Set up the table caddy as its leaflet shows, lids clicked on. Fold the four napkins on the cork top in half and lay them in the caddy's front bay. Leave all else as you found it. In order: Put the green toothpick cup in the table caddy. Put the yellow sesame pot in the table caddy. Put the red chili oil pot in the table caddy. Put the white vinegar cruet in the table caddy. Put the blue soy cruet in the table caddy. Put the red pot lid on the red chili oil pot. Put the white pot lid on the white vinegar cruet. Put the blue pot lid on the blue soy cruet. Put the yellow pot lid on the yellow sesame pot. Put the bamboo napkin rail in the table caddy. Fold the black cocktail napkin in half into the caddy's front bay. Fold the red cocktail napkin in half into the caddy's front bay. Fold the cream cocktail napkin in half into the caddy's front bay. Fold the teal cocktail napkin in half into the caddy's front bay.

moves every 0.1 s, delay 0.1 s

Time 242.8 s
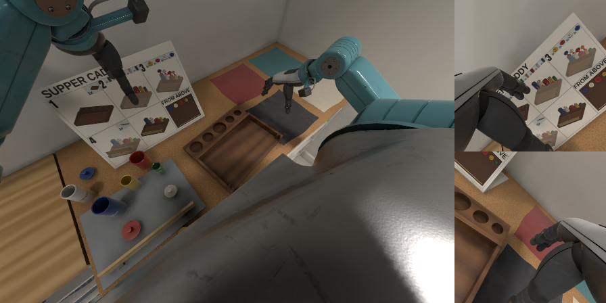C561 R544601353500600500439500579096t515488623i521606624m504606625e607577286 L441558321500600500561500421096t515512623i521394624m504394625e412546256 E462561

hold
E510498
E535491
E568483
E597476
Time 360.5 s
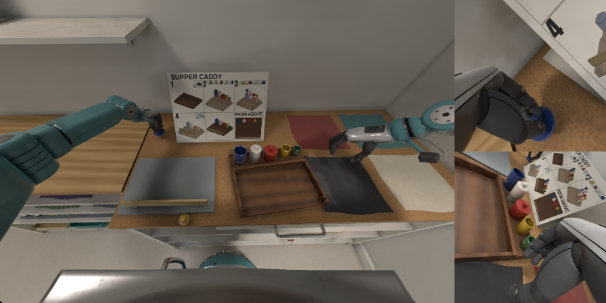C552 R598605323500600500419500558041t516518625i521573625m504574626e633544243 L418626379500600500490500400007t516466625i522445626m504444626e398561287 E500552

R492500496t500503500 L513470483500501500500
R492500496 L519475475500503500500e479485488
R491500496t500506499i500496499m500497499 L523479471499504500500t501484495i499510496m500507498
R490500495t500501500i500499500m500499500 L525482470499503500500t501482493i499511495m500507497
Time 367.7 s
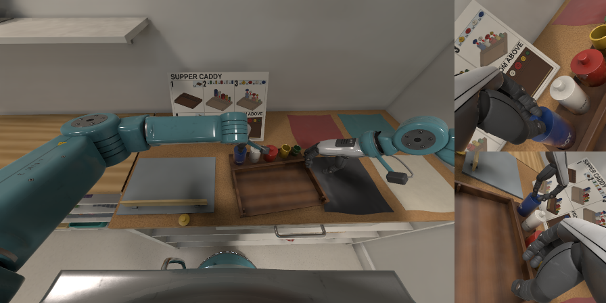C552 R572605311500600500418500558032t515524624i521570625m504570625e633544241 L513611337499600504474503404006t515466624i521446625m504444626e434560300 E500552

hold
L500501500
hold
Lt501485495i499508497
Lt501483494i499509496m500508496
Lt500492497i499505498m500504498
Lt500501500i500499500m501500500
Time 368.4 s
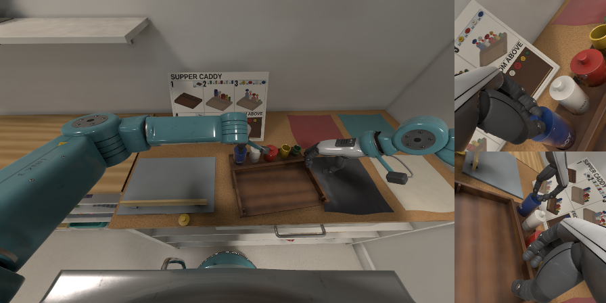C552 R572605311500600500418500558032t515524624i521570625m504570625e633544241 L513611337499600504474503404006t515466624i521445625m504444626e434560300 E500552

Lm501499500
Lt500502500i500498500m500498500
Lt500502500i500498500m500498500
Lt500503500i500498500m500497500
Lt500510500i500490500m500490499
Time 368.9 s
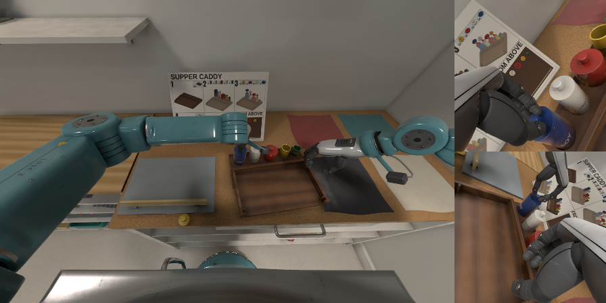C552 R572605311500600500418500558032t515524624i521570625m504570625e633544241 L513611337499600504474503404011t516467624i522442625m504440626e434560300 E500552

Lt500514500i500487500m500488499
Lt499515500m500491500
Lt499511500
Lt500501500
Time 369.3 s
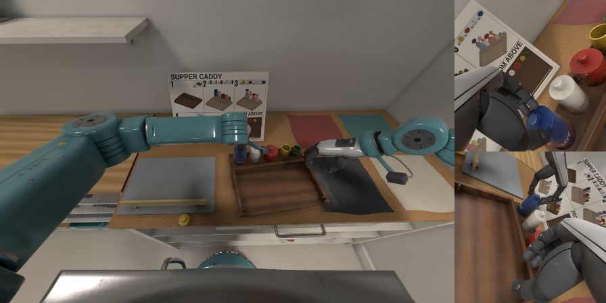C552 R572605311500600500418500558032t515524624i521570625m504570625e633544241 L513612337499600504474503404036t515481624i522430625m504430625e434560300 E500552

Lt500495500i499500500
hold
Li500501500
hold
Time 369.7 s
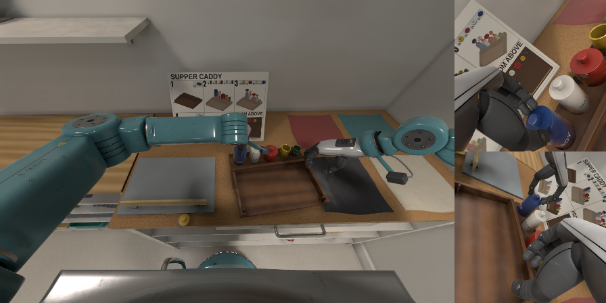C552 R572605311500600500418500558032t515524624i521570625m504570625e633544241 L513612337499600504474503404033t515478624i521430625m504429626e434560300 E500552

hold
L500495500
L500490500
L500483500e499488503
L498478499e498485503
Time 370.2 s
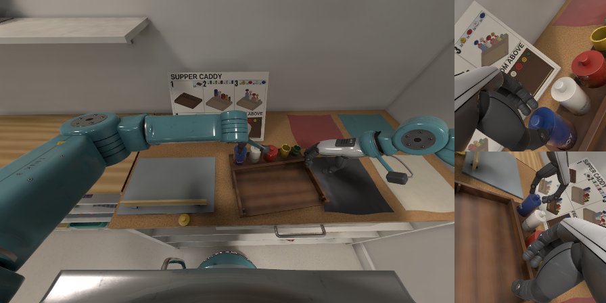C552 R572605311500600500418500558032t515524624i521570625m504570625e633544241 L513610337499600504474503404033t515477624i521430625m504429626e434559300 E500552

L490475498
L479476496
L467486492499499500500
L459495490
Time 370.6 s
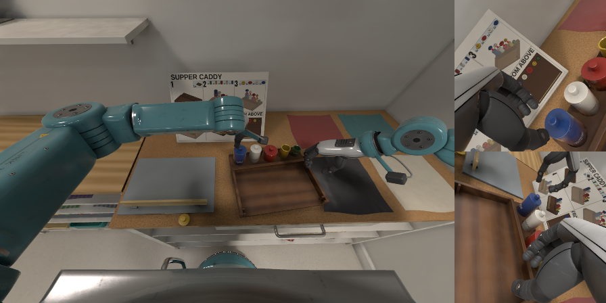C552 R572605311500600500418500558032t515524624i521570625m504570625e633544241 L507599336499600504474504404033t515477624i521430625m504429626e425553300 E500552

L455501490499499500500e457499489
L455502490499499500500e457498486
L455503489499499500500e458497483
L455503489499499500500
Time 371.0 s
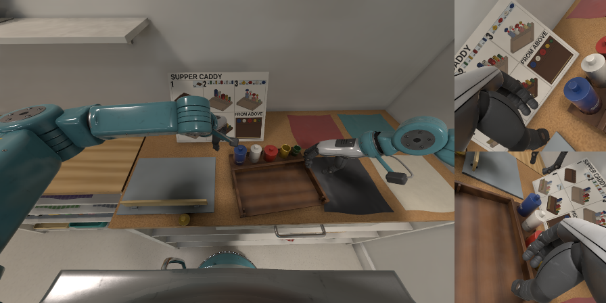C552 R572605311500600500418500558032t515524624i521570625m504570625e633544241 L488599331499600503475503403033t515477624i521430625m504429626e407553294 E500552

L455503490499498500500
L456502490
L455502489499499500500
L455502489499499500500
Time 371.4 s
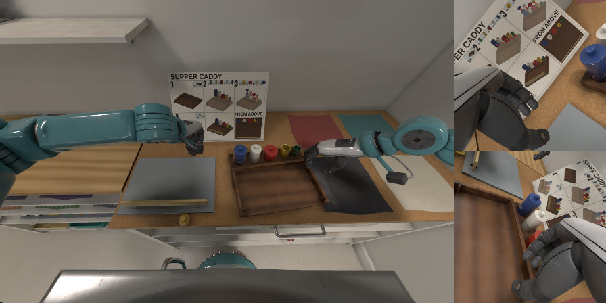C552 R572605311500600500418500558032t515524624i521570625m504570625e633544241 L471600327500600503477502403033t515477624i521430625m504429626e393553286 E500552

L455503490e466492465
L455503490499499500500e468490462
L455502490499499500500e470491459
L455502489499499500500e474490458
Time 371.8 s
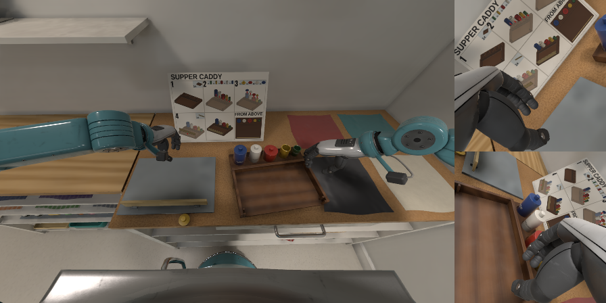C552 R572605311500600500418500558032t515524624i521570625m504570625e633544241 L452601323500600502478502402033t515477624i521430625m504429626e378550271 E500552

L455502489499498500500
L456502490
L459503491
L463503492500499500500
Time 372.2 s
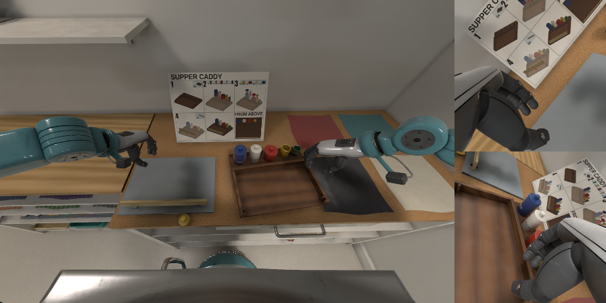C552 R572605311500600500418500558032t515524624i521570625m504570625e633544241 L431602318500600501480501402033t515477624i521430625m504429626e366545248 E500552

L470502493
L477501494499499500500
L484500496
L490500498
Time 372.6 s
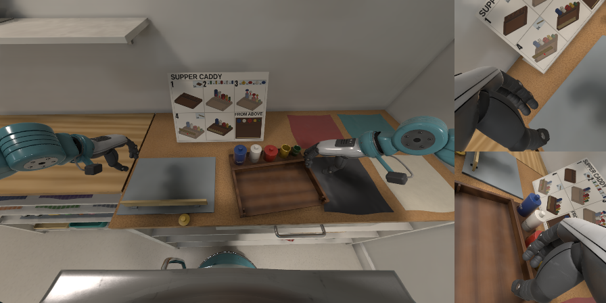C552 R572605311500600500418500558032t515524624i521570625m504570625e633544241 L420603315500600500481500402033t515477624i521430625m504429626e364542240 E500552

L495500499
hold
hold
hold
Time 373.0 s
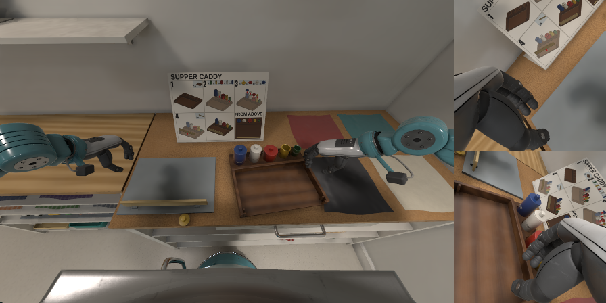C552 R572605311500600500419500558032t515524624i521570625m504570625e633544241 L417603315500600500482500402033t515477624i521430625m504429626e364542237 E500552

B495500500
B483500500
B469500500
B461500500
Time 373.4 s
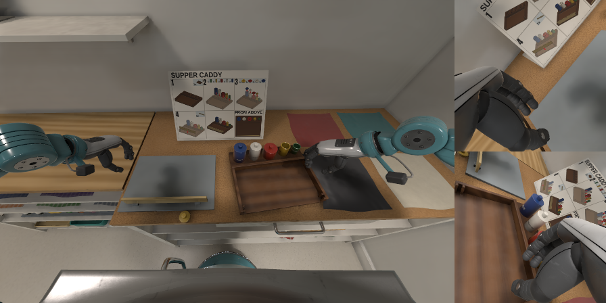C552 R572605310500600499418501558032t515524624i521570625m504570625e633544242 L417603314500600499482499402033t515477624i521430625m504429626e364541238 E500552

B464500500
L500501501 B478500500
hold
hold
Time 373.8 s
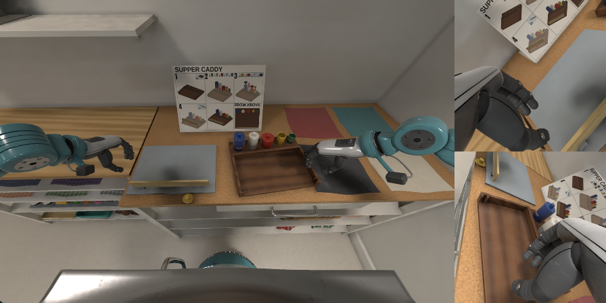C552 R572605311500600500419500558032t515524624i521570625m504570625e633544243 L417603315500600500482500402033t515477624i521430625m504429626e364542239 E500552

hold
hold
hold
hold
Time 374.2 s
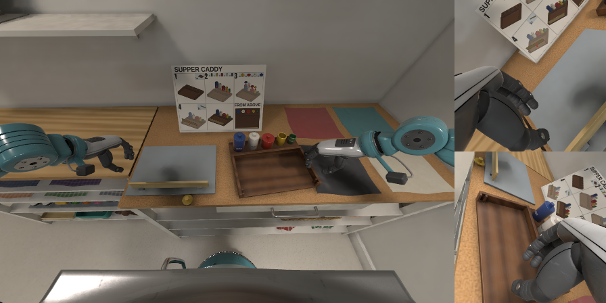C552 R572605311500600500418500558032t515524624i521570625m504570625e633544242 L417603315500600500482500402033t515477624i521430625m504429626e364542238 E500552

hold
hold
R496500499
R490501499500499500500
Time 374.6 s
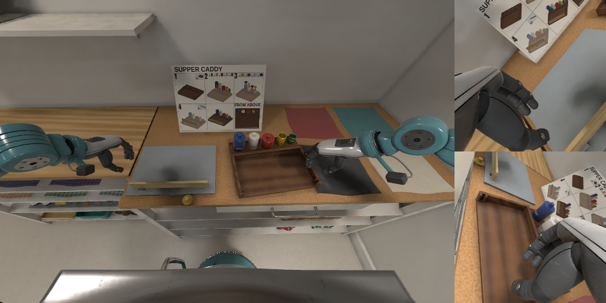C552 R571605311500600500419500558032t515524624i521570625m504570625e633544242 L417603315500600500482500402033t515477624i521430625m504429626e364542237 E500552

R483501498
R477502497500498500500
R470502496500498500500
R465503495500497500500
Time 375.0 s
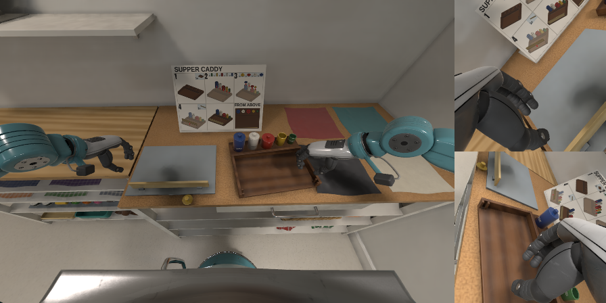C552 R562606310500600500417501556032t515524624i521570625m504570625e631546247 L417603315500600500482500402033t515477624i521430625m504429626e364542237 E500552

R460503495500497500500
R457503495500497500500
R455503495500497500500
R455503494500497500500
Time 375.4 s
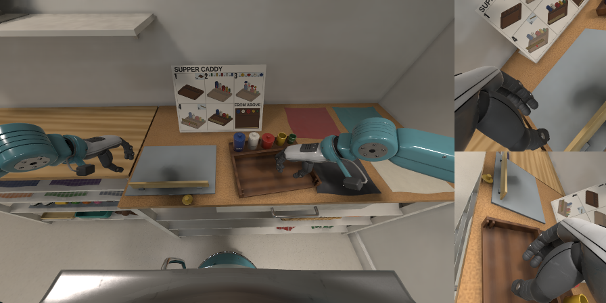C552 R544607308501600499415501552032t515524624i521570625m504570625e626552259 L417603315500600500482500402033t515477624i521430625m504429626e364542237 E500552

R455503494500496501500e478512533
R456503494500496501500e475511533
R456503495501497500500e472513532
R455504495501497500500e468514531
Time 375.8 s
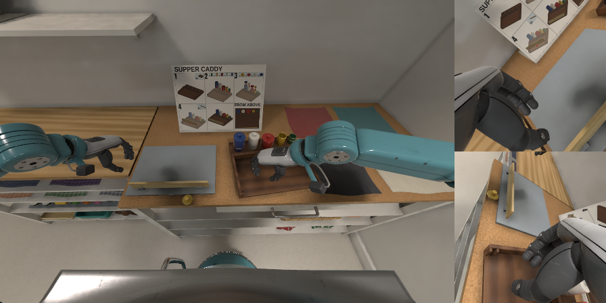C552 R527608305500600499412501548032t515524624i521570625m504570625e619556270 L417603315500600500482500402033t515477624i521430625m504429626e364542237 E500552

R455504495500497501500
R456503494500497501500
R456503494500496500500
R455503494500496500500
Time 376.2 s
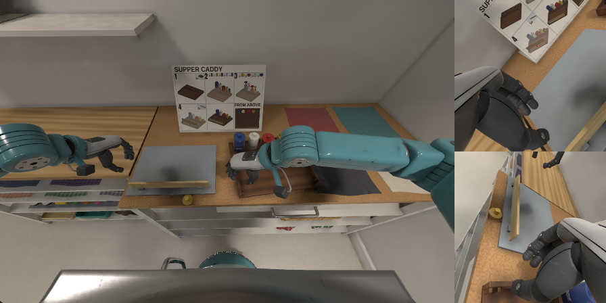C552 R506610303500600500410501543032t515524624i521570625m504570625e600563285 L417603315500600500482500402033t515477624i521430625m504429626e364542237 E500552

R455503494500497500500
R456503494501497500500
R456503495501497501500
R456504495500496501500e458505512
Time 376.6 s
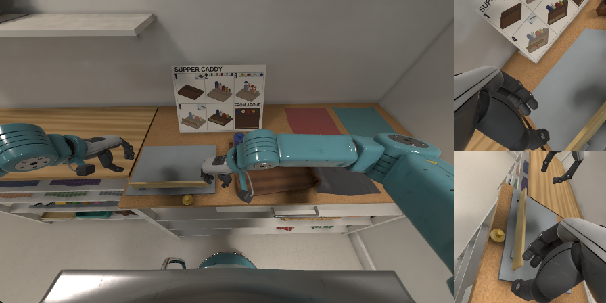C552 R489611301501600500408501539032t515524624i521570625m504570625e586567291 L417603315500600500482500402033t515477624i521430625m504429626e364542237 E500552

R456508494500496501500e458505509
R458512494e460507504
R466518493501499500500
R474522494501499500500
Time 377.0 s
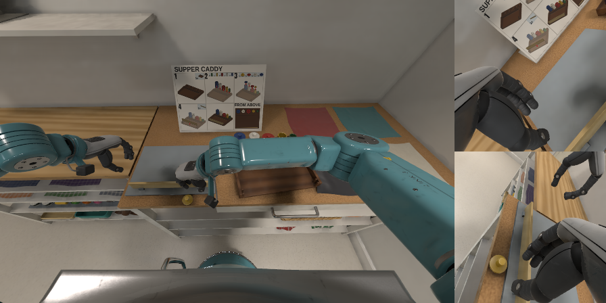C552 R471615299500600500407500536032t515524624i521570625m504570625e568569295 L417603315500600500482500402033t515477624i521430625m504429626e364542237 E500552

R482523495
R488520496
R493514497
R495508499
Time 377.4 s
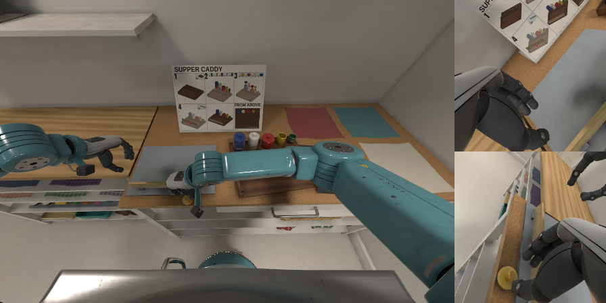C552 R464625297501600500406501535032t515524624i521570625m504570625e559574293 L417603315500600500482500402033t515477624i521430625m504429626e364542237 E500552

R498504499
hold
hold
hold
hold
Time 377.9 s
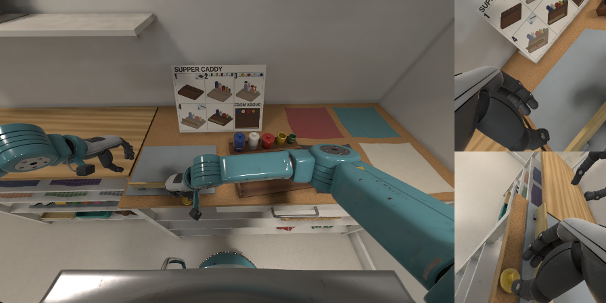C552 R463626296500600500406500535032t515524624i521570625m504570625e558576292 L417603315500600500482500402033t515477624i521430625m504429626e364542237 E500552

R500503501
R500506501
R500510500
R500512499
R500513500
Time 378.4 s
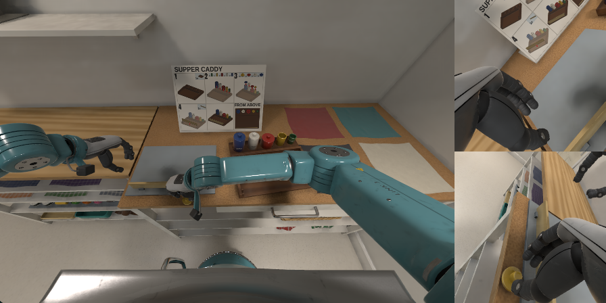C552 R463629297500600500406500535032t515524624i521570625m504570625e558578291 L417603315500600500482500402033t515477624i521430625m504429626e364542237 E500552

R500512500
R500509500
R499506500
hold
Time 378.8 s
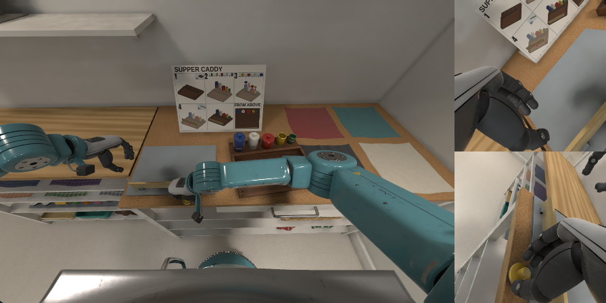C552 R463633297500600500406500535032t515524624i521570625m504570625e558579290 L417603315500600500482500402033t515477624i521430625m504429626e364542237 E500552

R500501500499500501500
hold
hold
hold
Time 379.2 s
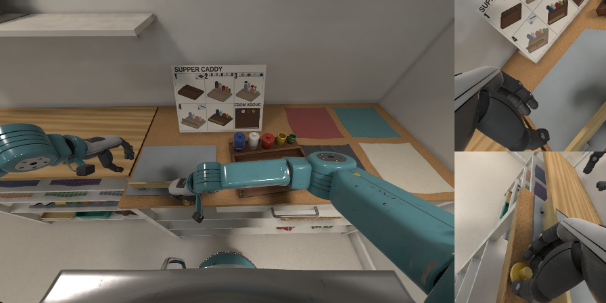C552 R463634297499600500406500535032t515524624i521570625m504570625e558580290 L417603315500600500482500402033t515477624i521430625m504429626e364542237 E500552

Rt500505500i500496500m500495500
hold
Ri500496500m500495500
Rt500504500i500496500m500495500
Rt500504500i500496500m500495500
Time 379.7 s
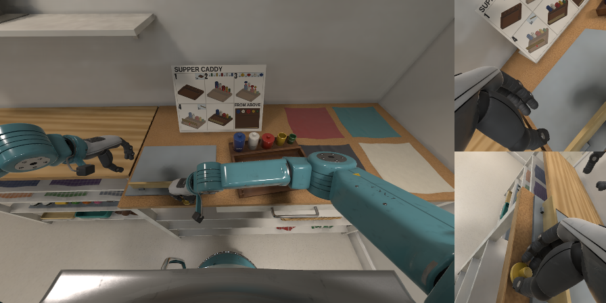C552 R463634297499600500406500535022t515528624i521566625m504565625e558580290 L417603315500600500482500402033t515477624i521430625m504429626e364542237 E500552

Ri500495500m500495500
Rt500504500i500495500m500495500
Rt500504500i500495500m500495500
Rt500504500i500495500m500495500
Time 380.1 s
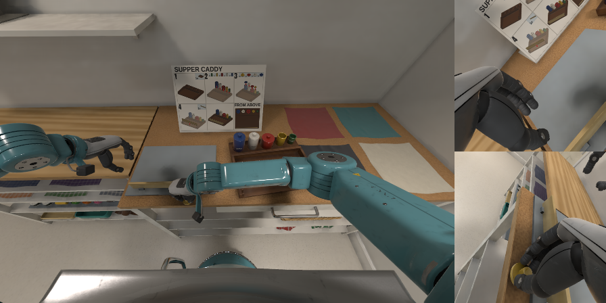C552 R463634297499600500406500535014t515532624i521561625m504559625e558580290 L417603315500600500482500402033t515477624i521430625m504429626e364542237 E500552

Rt500499500i500495500m500500499
Ri500495500m500501499
Ri500495500
Rt500502500i500497500m500499500
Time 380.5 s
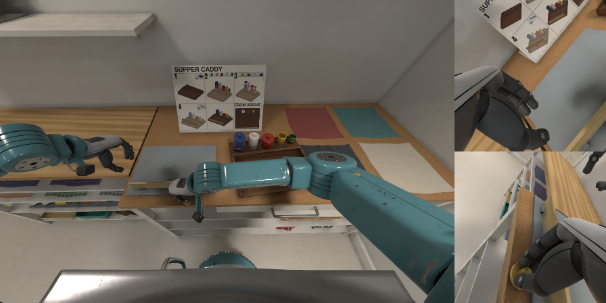C552 R463634297499600500406500535010t515532625i521555626m504559625e558580290 L417603315500600500482500402033t515477624i521430625m504429626e364542237 E500552

Rt500508498i500497498m500497499
Rt501511497i500495497
Rt501511497m500497499
Rt501511497i499495498m501496498
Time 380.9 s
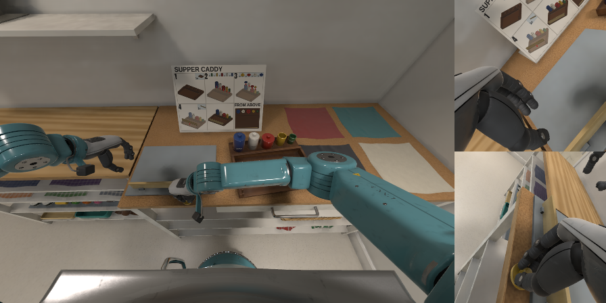C552 R463634297499600500406500535007t515534624i521553625m504558625e558580290 L417603315500600500482500402033t515477624i521430625m504429626e364542237 E500552

Rt501512496i499494498m501495498
hold
Rt501512496m500494497
Rm500493497
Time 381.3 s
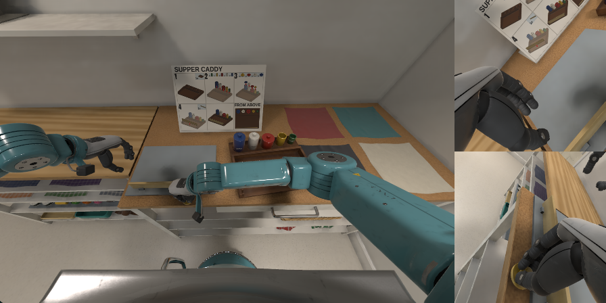C552 R463634297499600500406500535005t515535624i521552625m504559625e558580290 L417603315500600500482500402033t515477624i521430625m504429626e364542237 E500552

R500499500
R500495500
R500490500
R500483500
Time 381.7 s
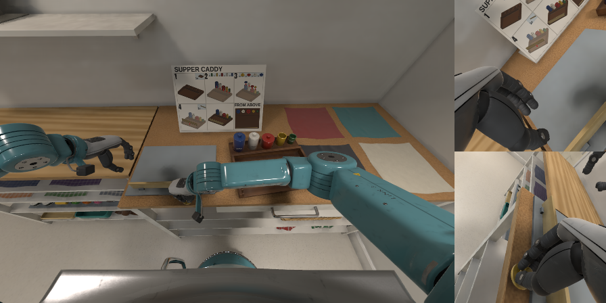C552 R463633297499600499406500535005t515535624i521552625m504558625e558579290 L417603315500600500482500402033t515477624i521430625m504429626e364542237 E500552

R500476500
R500469500
R502464501500500499500e500479511
R508461506e506476512
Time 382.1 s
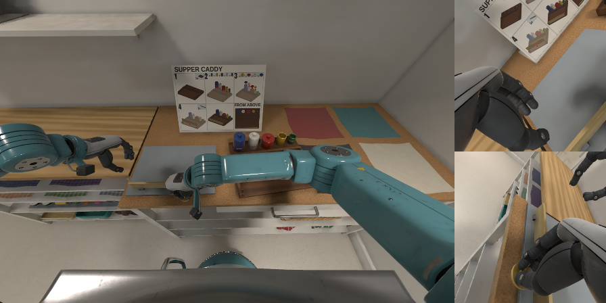C552 R463622297499600500406500535005t515535624i521552625m504558625e559573294 L417603315500600500482500402033t515477624i521430625m504429626e364542237 E500552

R515462511500501500500e514477510
R523472516500506500500
R529483520500511500500t500512496
R534492523500512500500
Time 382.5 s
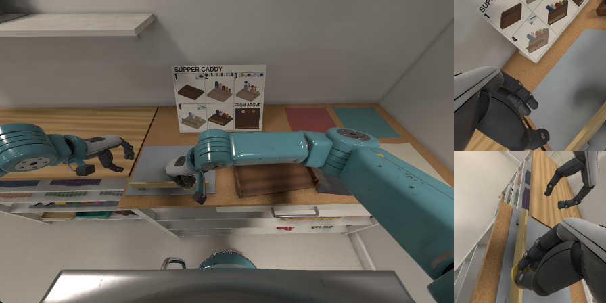C552 R470608302500600500409500540005t515535624i521552625m504558625e567566296 L417603315500600500482500402033t515477624i521430625m504429626e364542237 E500552

R537497526500511500500
R538498527500510500500
R538498526499510500500
R538498526499510500500
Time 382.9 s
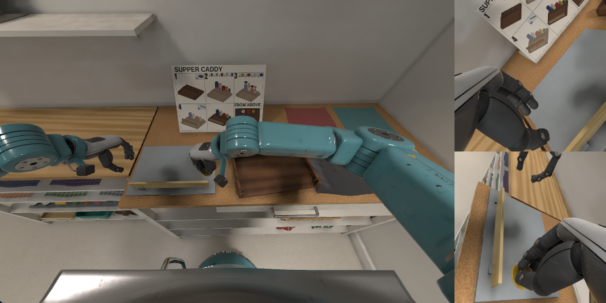C552 R484606311499600500415499553005t515535624i521552625m504558625e578565295 L417603315500600500482500402033t515477624i521430625m504429626e364542237 E500552

R539498526500511499500
R539498526500511499500e528491491
R538498526500510500500
R538498527500510500500
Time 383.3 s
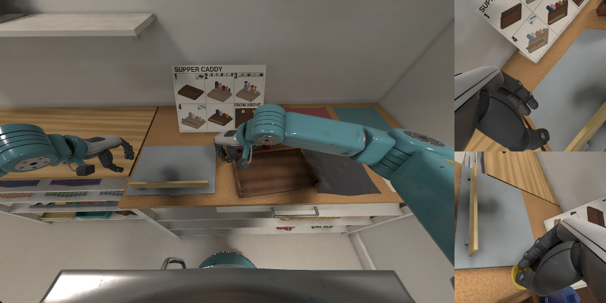C552 R501605322499600499425500566005t515535624i521552625m504558625e591563291 L417603315500600500482500402033t515477624i521430625m504429626e364542237 E500552

R538498527500511500500
R538497526500511499500
R538498526500510499500
R538497527501510500500
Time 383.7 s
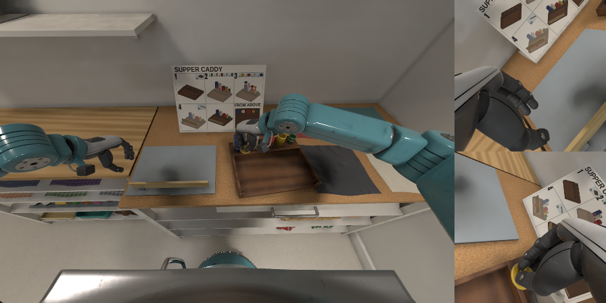C552 R517604333499600499436500577005t515535624i521552625m504558625e600561286 L417603315500600500482500402033t515477624i521430625m504429626e364542237 E500552

R539498526501511500500
R539498526500511500500
R538498526500511500500e511492494
R538497526500510500500
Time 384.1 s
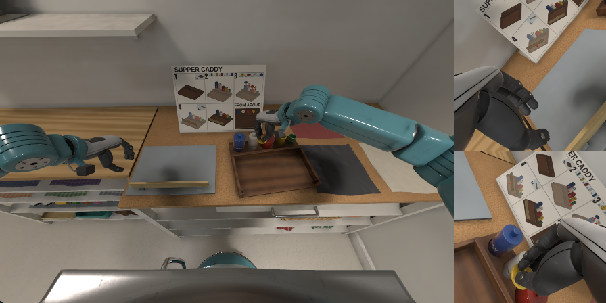C552 R534603344499600500448500586005t515535624i521552625m504558625e606559282 L417603315500600500482500402033t515477624i521430625m504429626e364542237 E500552

R538497527500510499500
R537498526500511500500t500513496m501492497
R535501523501512500500t501515495i499494497m501491496
R528509519501509500500t500513496i499495498m501492496
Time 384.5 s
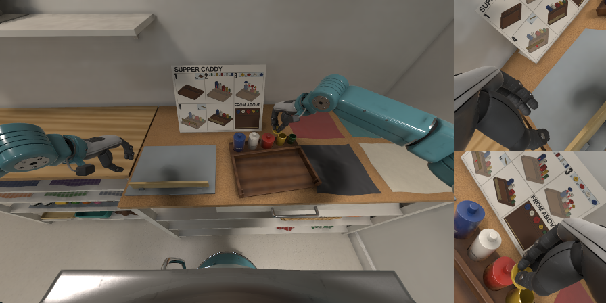C552 R550602355499600500462500593005t515535624i521552625m504558625e609556280 L417603315500600500482500402033t515477624i521430625m504429626e364542237 E500552

R520517514t500512496
R510522507
R503522502i500496498
R500517500
